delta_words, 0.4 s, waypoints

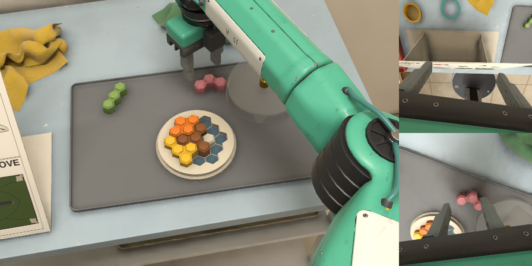R -13 637 569, -1 100 -1, 79 2 61, 51. L -431 369 411, 0 100 0, 100 0 1, 110. Camera 701, -2 83 55, 100 3 0

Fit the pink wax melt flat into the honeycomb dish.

R down 4 tipaway 0 open 6 L right 0
